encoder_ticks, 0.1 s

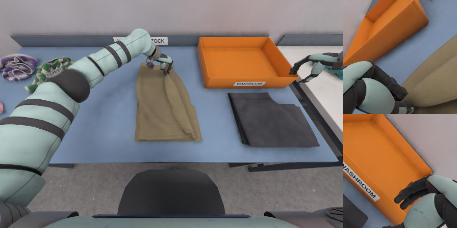R joints 21 107 -12 100 110 -55 32, 513 -480 962, 0 0 -100, 100 0 0, 40, tips 13 13 105, 18 66 106, 3 65 105. L joints 86 30 -62 54 112 -66 -13, 663 22 851, 0 0 -100, -43 90 0, 1, tips 12 -28 105, 17 -41 105, 4 -42 106. Torso joints 176. Base. Head 0 49. Camera 178 -2 1274, 48 0 -87, 0 -100 0
2283,3262,1913,3189,3298,1419,2410,40,13,13,105,18,66,106,3,65,105,3030,2389,1342,2660,3317,1303,1905,1,12,-28,105,17,-41,105,4,-42,106,176,0,0,2048,2048,2602

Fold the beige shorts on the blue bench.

2284,3262,1913,3189,3299,1419,2410,39,13,13,105,18,66,105,3,66,105,3038,2386,1344,2657,3320,1295,1913,0,14,-47,99,16,-30,101,4,-35,103,176,0,0,2048,2048,2602
